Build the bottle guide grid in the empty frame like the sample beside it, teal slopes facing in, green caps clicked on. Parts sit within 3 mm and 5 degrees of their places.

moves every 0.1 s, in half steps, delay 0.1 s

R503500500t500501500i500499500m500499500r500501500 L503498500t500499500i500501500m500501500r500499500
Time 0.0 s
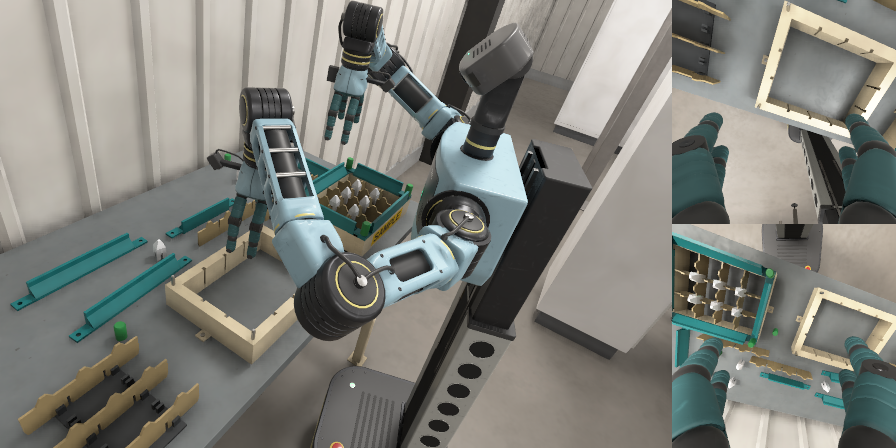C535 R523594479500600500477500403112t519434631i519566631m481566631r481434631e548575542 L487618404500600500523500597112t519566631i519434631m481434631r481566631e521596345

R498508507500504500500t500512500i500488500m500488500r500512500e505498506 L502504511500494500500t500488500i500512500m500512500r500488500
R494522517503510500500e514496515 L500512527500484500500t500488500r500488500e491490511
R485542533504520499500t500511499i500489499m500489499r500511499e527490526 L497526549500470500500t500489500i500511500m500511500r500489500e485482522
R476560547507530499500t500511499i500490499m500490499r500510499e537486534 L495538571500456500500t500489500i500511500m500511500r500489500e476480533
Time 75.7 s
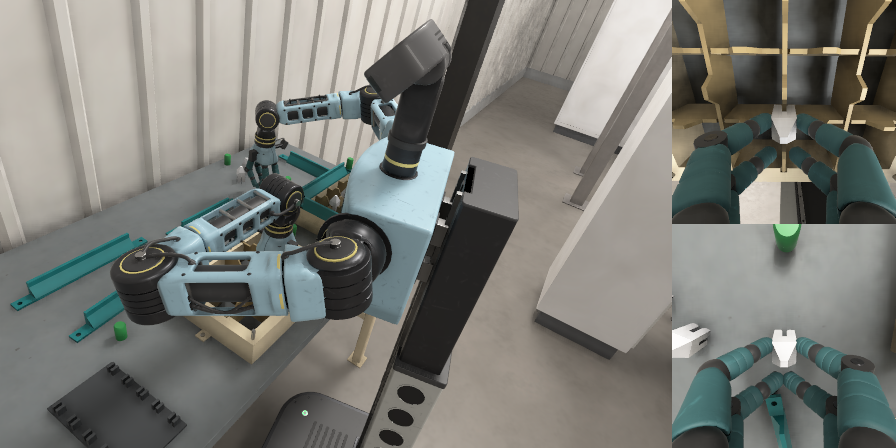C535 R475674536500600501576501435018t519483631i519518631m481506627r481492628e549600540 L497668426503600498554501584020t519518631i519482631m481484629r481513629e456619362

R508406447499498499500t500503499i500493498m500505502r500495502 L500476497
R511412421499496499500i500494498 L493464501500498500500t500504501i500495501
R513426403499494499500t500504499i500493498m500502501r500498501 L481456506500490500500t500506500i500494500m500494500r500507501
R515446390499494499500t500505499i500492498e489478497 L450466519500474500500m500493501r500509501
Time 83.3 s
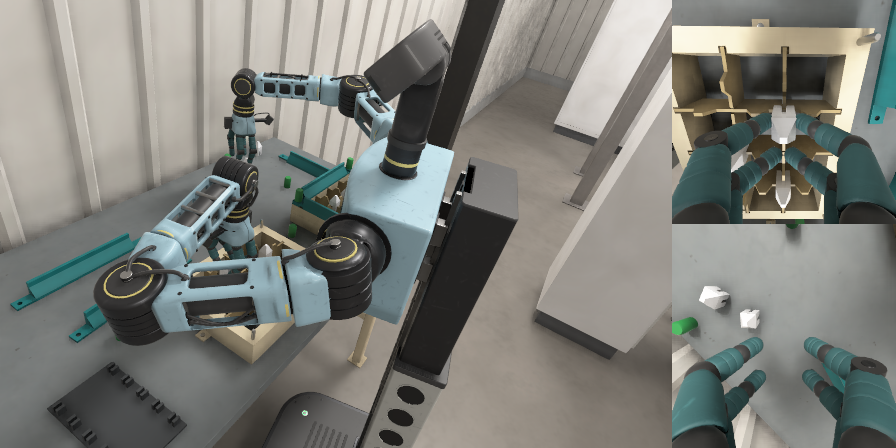C535 R457658545500600498545498411037t519473631i519527631m481527631r481473631e533596534 L473661425500600501415500553018t519517631i519482631m481491628r481508628e455616351

R487532548506508500500 Li500505498m500494502r500506502
R494526522
R498516507 Lt500496499i500507498m500499500r500501500
R500506500501502501500 Lt500494498i500510497m500503499r500497499
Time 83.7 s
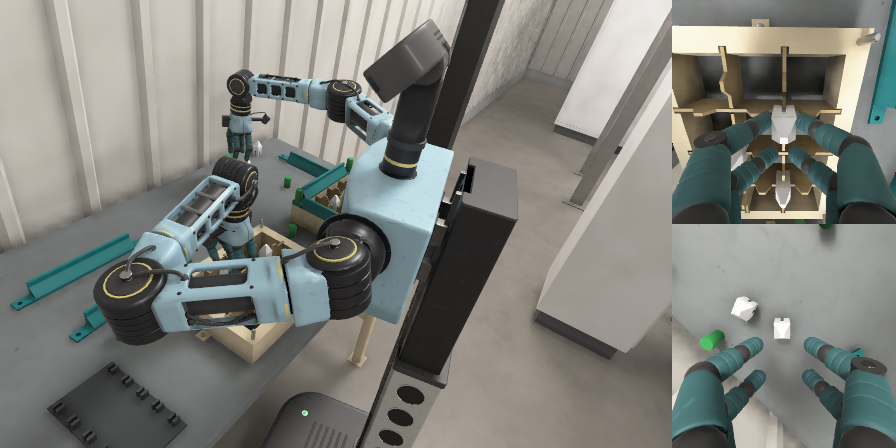C535 R454663556501600499540499408037t519473631i519527631m481527631r481473631e526599531 L473661425500600501415500553019t519517631i519482631m481486629r481513630e455616351

Lt500493498i500512496m500505498r500495498
Lm500505498r500495498
Lm500503499r500497499
Li500510497m500501500r500499500
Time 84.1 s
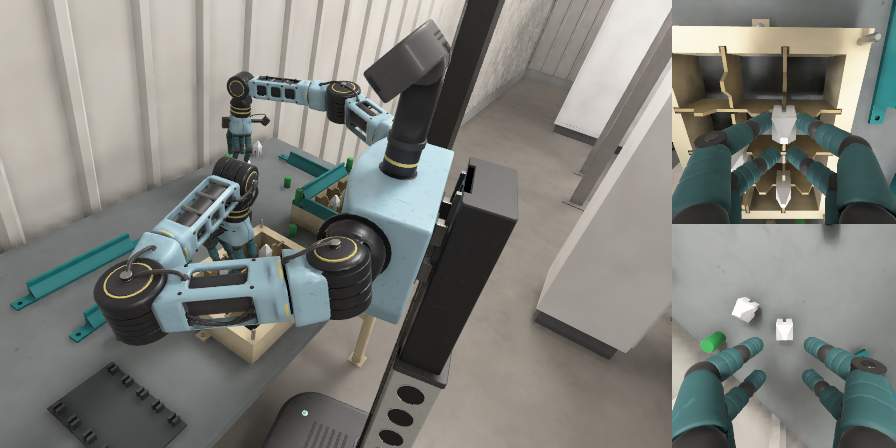C535 R454664556500600499539499408037t519473631i519527631m481527631r481473631e526600531 L474661425500600501415500553018t519517631i519483631m481490628r481509628e455616351

Lt500494498i500509497m500499501r500501501
R502496496 Lt500495498m500497501r500503501
Lt500496499i500507498m500497501r500503501
Lm500497501r500503501
hold
Lt500495498i500508497m500500501r500500499
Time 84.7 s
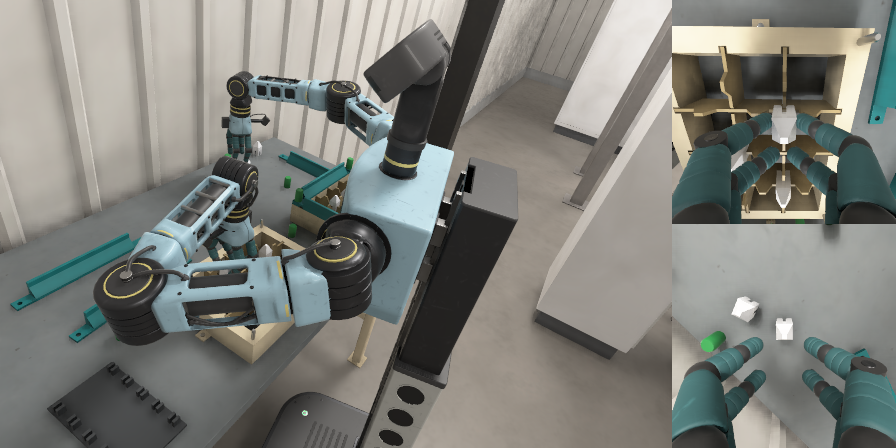C535 R454664556500600500539500408037t519473631i519527631m481527631r481473631e526600531 L473661425500600501415500553019t519518631i519482631m481488629r481511629e455616351

Lm500501500r500499500
R502500496 L500500497
R503514494 L500506497504500499500t500494499i500509497r500499500
R503532494e493510496 L499512496506498497500t500493498i500510497m500502499r500498499
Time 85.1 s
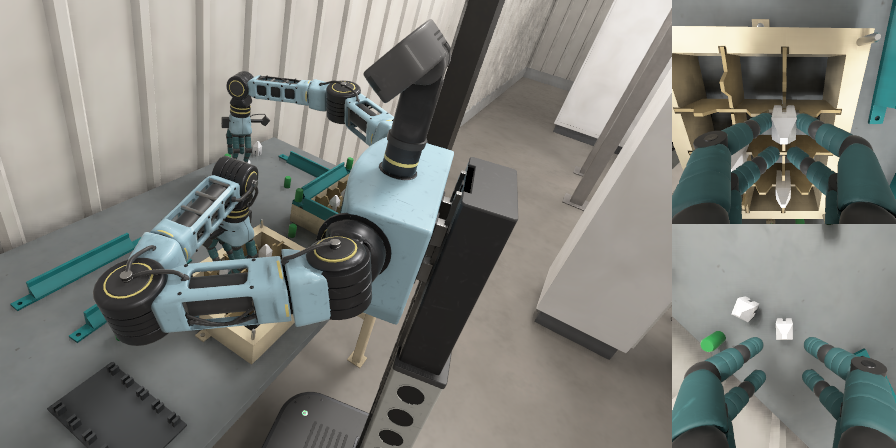C535 R454664556500600500539500408037t519473631i519527631m481527631r481473631e526600531 L473661425500600501415500553019t519517631i519482631m481488629r481511629e455616351

R504554496e490518495 L499518496
R503566497501498501500t500506499i500495500m500494500r500506500e489522494 L499522496t500494498i500509497r500500499
R503562497i500490500m500490500r500510500 L500526497501500499500t500495499i500508498m500499501r500501501
R501546499t500505500m500495500r500505500 L501526499t500496499r500502501
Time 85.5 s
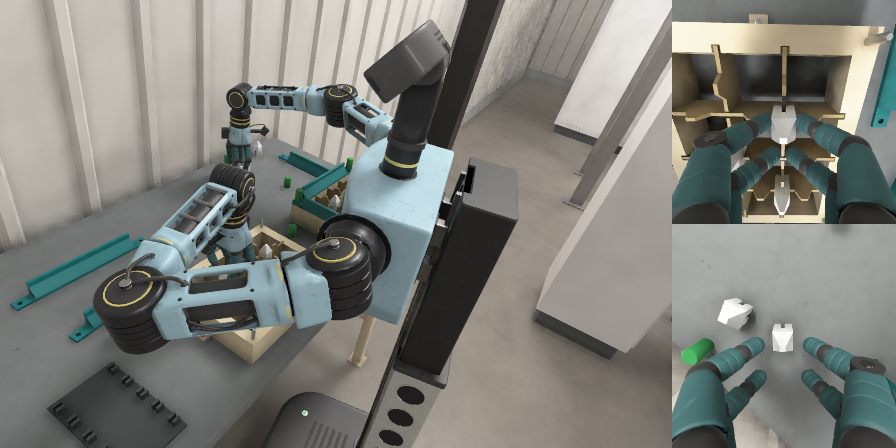C535 R454674555500600500540500408032t519476631i519524631m481524631r481476631e525602531 L473664425501600503415499553019t519517631i519482631m481489629r481510628e456618349

R503526497t500504500i500496500m500495500r500505500 L501522499m500498501
Rt500504500i500497500m500497500r500503500 L503516497t500496499i500507498m500498500r500502501
Rt500501500i500499500m500499500r500501500 Lt500497499i500506498m500497500r500503501
Rt500504499i500492498m500493498r500507498 Li500505498r500503501
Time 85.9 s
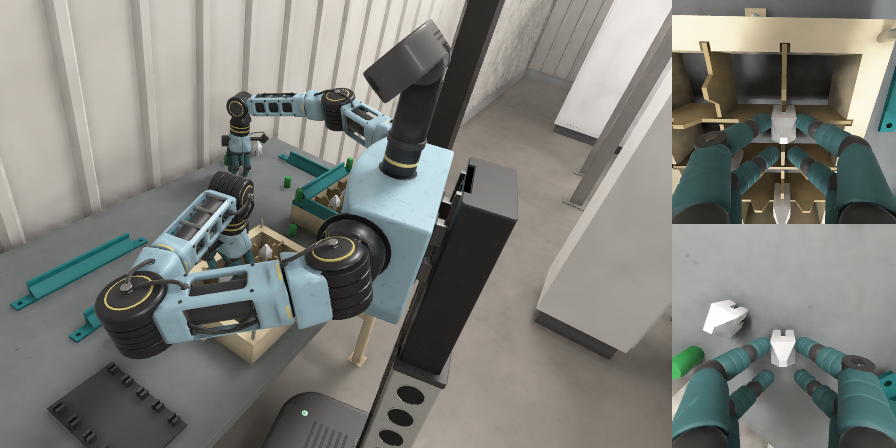C535 R454679555500600500540500408021t519481631i519518631m481518631r481482631e525605530 L473668425502600503415500553019t519517631i519482631m481487629r481512629e457620348

Rt500508497i500486495m500487495r500513495 L501500499t500498499i500504499m500497501r500503501
Rt500511496i500483493m500484493r500516493 Lt500496499i500506498m500501500r500500499
Rr500511495 Lt500494498i500509497m500504499r500497498
R501496499t500511496i500483493m500493497r500507497 Li500508498m500504499r500496499
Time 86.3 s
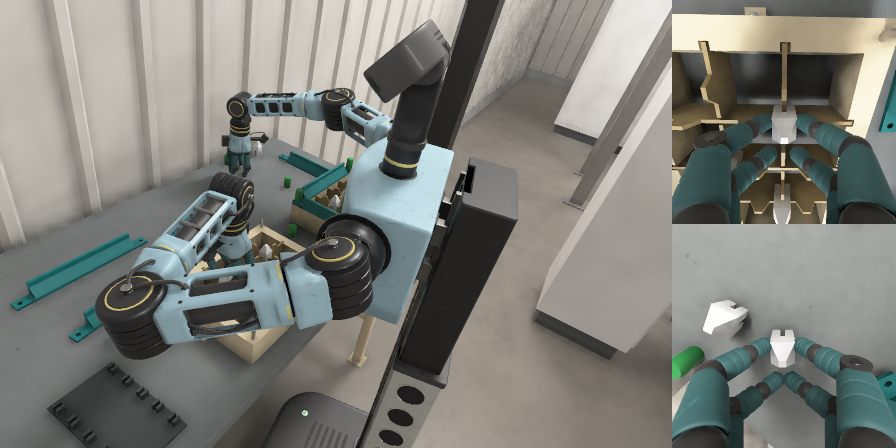C535 R454679556500600500540500408018t519482630i519516630m481506627r481493626e525605530 L473668425502600503415500553019t519518631i519482631m481486630r481514630e457620348

R500486497m500494498r500506498 Lt500498500i500502500m500500499r500500501
R502472496 Lt500502500i500499500m500496501r500504501
R502448493 L500496497t500504500i500497500m500493501r500506501
R505426487500502500500 L500494497t500505500i500496500m500494501r500506501
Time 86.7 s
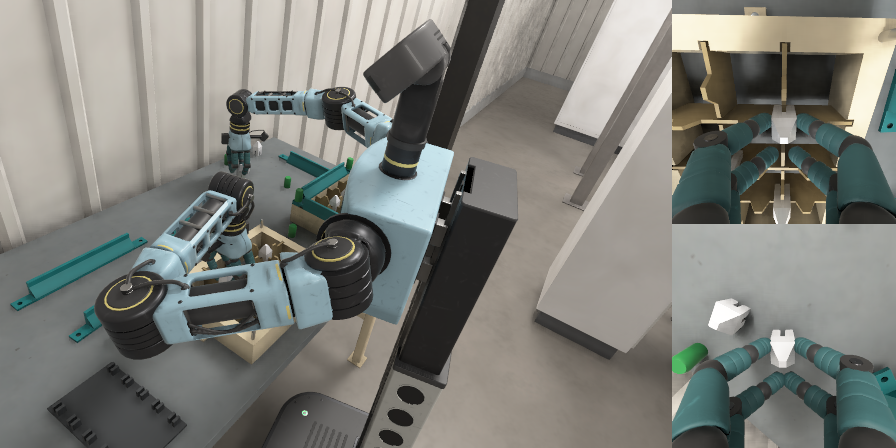C535 R454676555500600500540500408018t519482630i519516630m481506627r481494627e525604531 L473668425502600503415500553021t519519631i519481631m481486629r481514630e457620348

R508406471500506500500t500510497i500485494m500496498r500504498 L501484499
R512400448500510500500i500485495m500496499r500503499 L501472499
R517414419499516499500t500509498i500486495m500497499e534458513 L501450499m500499500
R524438393499522499500e532464511 L493434498500502500500t500499500i500502500m500499501
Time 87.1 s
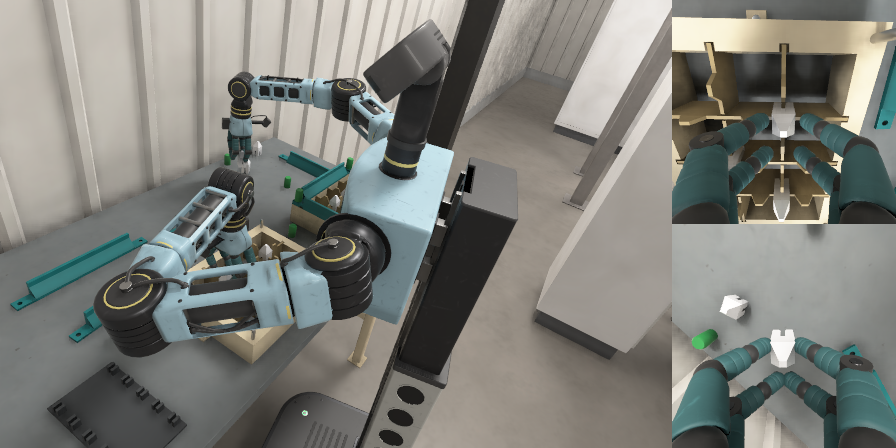C535 R455661550499600501536501407018t519482630i519516631m481506627r481493627e529598533 L473665425502600503415500553029t519523631i519478631m481481630r481518630e457619349

R526466375499524499500t500508498i500487495m500498499r500502499 L462426503499506501500t500496499i500507498m500504500r500496499
R527486368499526499500t500507498i500488496m500499500r500501500 L426432509499512501500t500499500i500501500m500499501r500501501
R526496367499526499500t500505498i500491497m500502501r500498501 L398448513499516501500t500499500i500499500r500502501
R528500365497526497500t500504499i500492498m500503501r500497501 L383466516499518501500i500498501
